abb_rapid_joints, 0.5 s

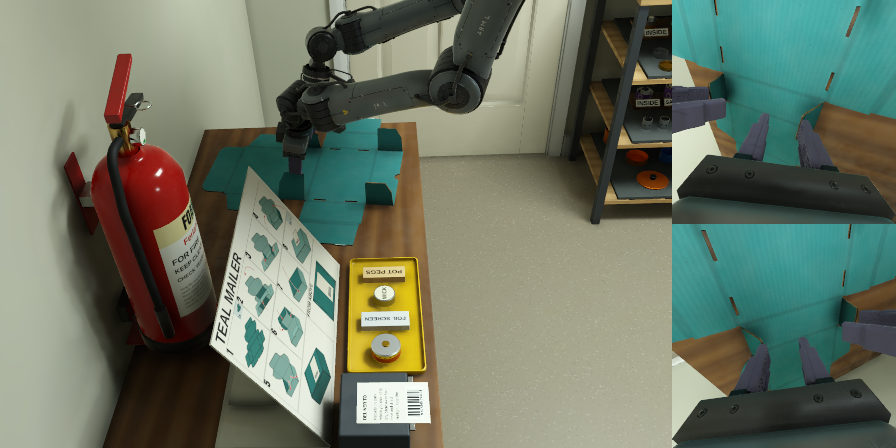R joints 6 -9 3 69 -21 -65 16, 482 -93 85, 17 31 -94, -3 95 31, 42. L joints 9 -8 -9 65 -20 -61 29, 481 30 85, 17 -31 -94, 2 95 -31, 42. Torso joints 761. Base. Camera 99 1301 1025, 18 -74 -65, -98 -18 -7
T_ROB_R: MoveAbsJ [6.4,-9.4,3.0,69.3,-20.6,-64.6,16.5], vmax, fine, tool0;
T_ROB_R: g_MoveTo 41.5;
T_ROB_L: MoveAbsJ [8.8,-8.1,-9.0,65.1,-20.1,-60.7,28.6], vmax, fine, tool0;
T_ROB_L: g_MoveTo 41.5;
Set_torso [761.3];
Set_base [0.0,0.0,0.0];

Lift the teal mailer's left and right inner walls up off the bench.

T_ROB_R: MoveAbsJ [-4.3,-2.1,4.3,84.8,-21.9,-74.4,16.4], vmax, fine, tool0;
T_ROB_R: g_MoveTo 63.6;
T_ROB_L: MoveAbsJ [-3.0,0.2,-7.9,83.4,-21.6,-73.2,29.2], vmax, fine, tool0;
T_ROB_L: g_MoveTo 64.6;
Set_base [-0.1,0.0,0.0];
